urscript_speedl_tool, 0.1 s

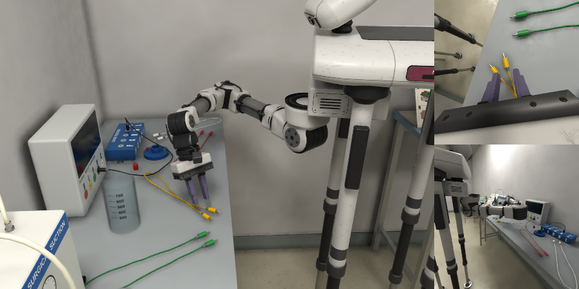R -65 628 904, 21 93 -28, -81 1 -58, 27. Base. Camera 688, -1 45 89, 100 2 0

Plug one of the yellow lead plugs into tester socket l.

speedl(in_tool([0.008, -0.005, 0.008, 0.03, -0.02, -0.07]), a=5)
rq_move(191)
set_base([0.000, 0.000, 0.00])
